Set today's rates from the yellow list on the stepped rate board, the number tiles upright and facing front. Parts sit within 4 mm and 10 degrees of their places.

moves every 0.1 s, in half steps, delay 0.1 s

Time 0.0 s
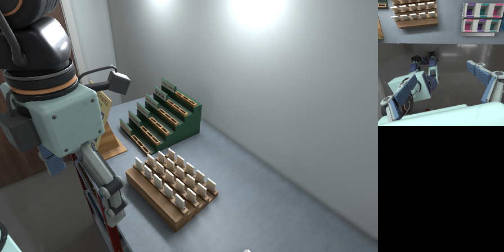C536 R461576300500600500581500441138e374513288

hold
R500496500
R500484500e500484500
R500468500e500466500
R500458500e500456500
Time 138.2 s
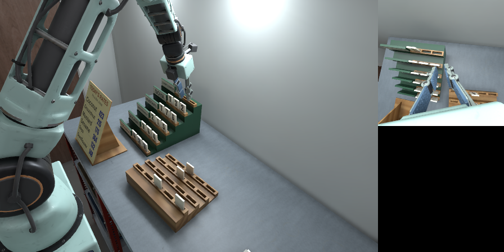C536 R501607438526591532577500436022e464497344

R511544421497596500500
R509546423497596500500
R507546427497594500500
R507548427497596500500
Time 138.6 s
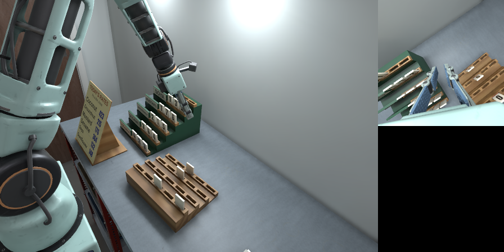C536 R503615423539591510524500403022e458497349

R509552426500596500500
R508556424500596500500e519534539
R506558425500582500500e525532531
R507562427499560498500e523528522
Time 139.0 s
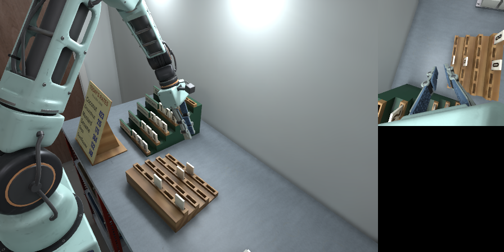C536 R505628405534592479447500415022e460504360

R504556442498536501500e518522516
R502540470500516500500e513516513
R500526490500504500500e506512511
R499516498
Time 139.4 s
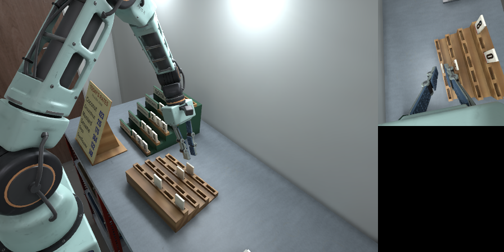C536 R506639395529591471429500430022e463508363

R500508500
hold
hold
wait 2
R500516500
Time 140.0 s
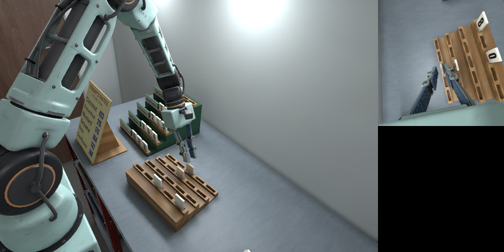C536 R506640395529591471429500429022e463509363

R500534500
R501548502
R502550499
R502538499
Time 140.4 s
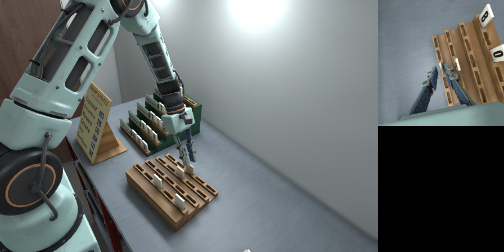C536 R506647395528591471429500429022e464513367

R500522500500502500478
R498508501
hold
hold
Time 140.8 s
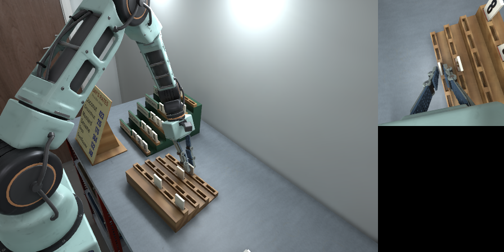C536 R506652395528591471429500430006e465516370

R500500500
hold
R500498500
R500488500
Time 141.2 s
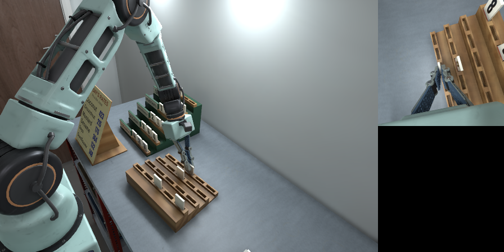C536 R506652395528591471429500430005e465516370

R500472503500498500500
R500448518500488500500
R499432537500476500500
R500430554500450500500e483462467
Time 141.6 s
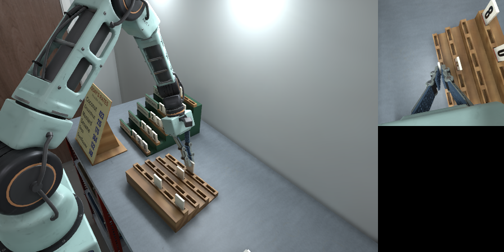C536 R506646396529591472431500427005e464513367

R501436564500424500500e484460461
R501444564500412500500e487460459
R499448562500408500500e493462454
R498452564501406502500
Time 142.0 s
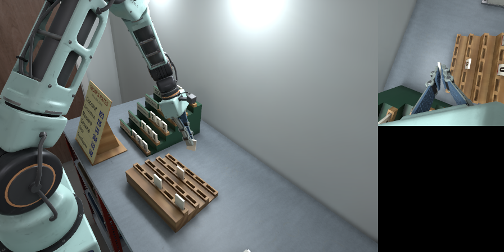C536 R506632409539591489475499403005e460504359

R498454564501408502500
R498454564501410502500
R498454564503408500500
R498456564501410502500
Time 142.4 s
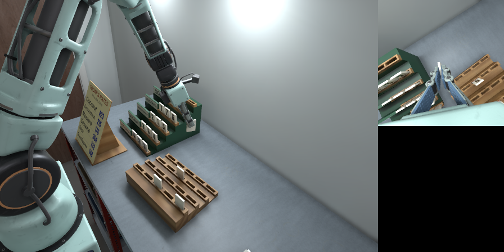C536 R505621423536592517544499410005e462498349

R498456564500408500500e582520449
R496458565500408500500e600540452
R497456567503406500500
R497456567504406502500
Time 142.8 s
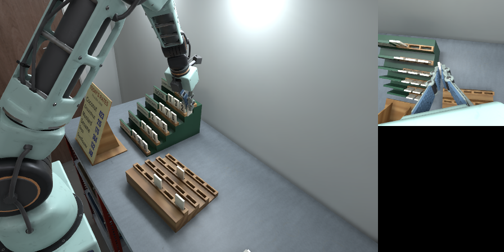C536 R504612437517592536591499458005e478502338

R497458569501406502500
R497460572501406502500
R495464573502410499500
R495474576502430499500
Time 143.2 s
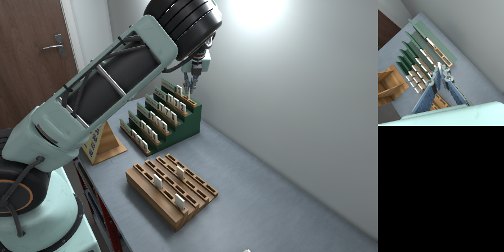C536 R504602452488592538596500528005e498522340

R492486576502452499500
R492508550502476499500
R495520519500492497500
R498518501
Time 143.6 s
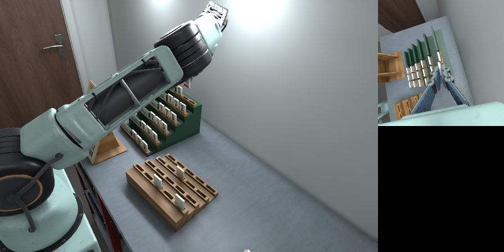C536 R503599466474591532579500562005e497538359

R497512500500500500500
R498508501
hold
R500502500
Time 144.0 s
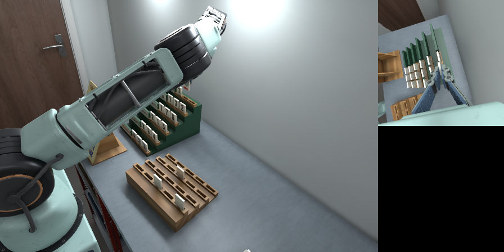C536 R503602466475591532578500562005e497539360

hold
hold
hold
R496518501
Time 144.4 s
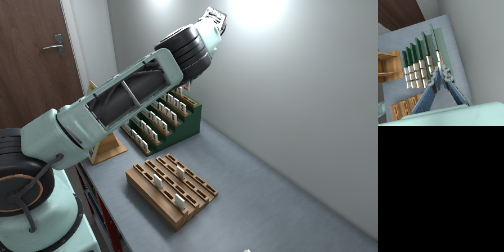C536 R503602467475591532578500562005e497539360

R494538502
R496544501
R500538500e510520497
R500532500
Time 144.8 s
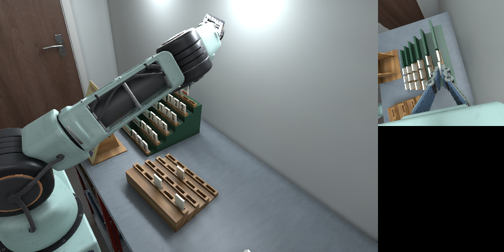C536 R502608467475591532578500562005e498541359

R498526501
R500518500
R500514500500500500516
hold
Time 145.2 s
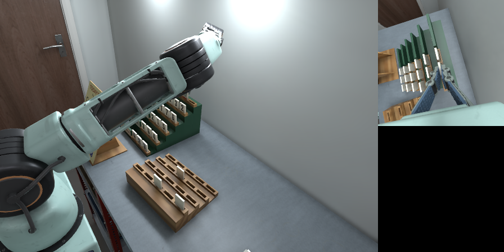C536 R502614467475591532578500562005e499544359

R500502500
hold
R500498500
R500486500
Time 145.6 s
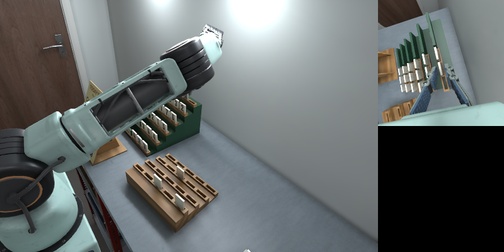C536 R502615467475591532578500562022e499545359

R500468497
R500442490500504500500
R499422477498510501500
R498426447497526503500
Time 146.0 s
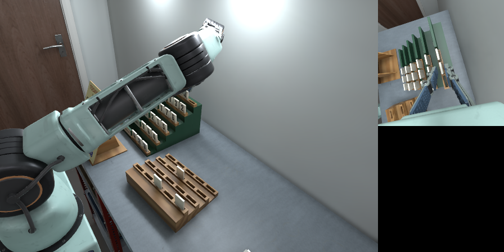C536 R502608466475591532579500561022e499541358

R499448416497546503500e511410393
R497472394497566505500e493394374
R496492390494580508500e459386389
R496508387492590509500e428386409
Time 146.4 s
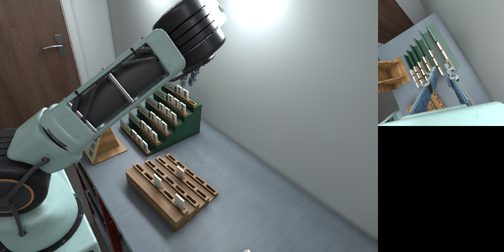C536 R502596447488591538597503524022e495514332

R496514390492590509500e407398434
R496520387490592510500e392410456
R496522390490592510500e387424476
R497526389489592509500e389438490
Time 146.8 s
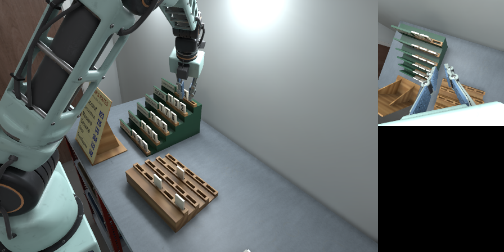C536 R501599423508593536590509457022e472494321

R497528389491592508500e401454498
R498530393491592508500
R498530393492590509500
R497532394492592509500
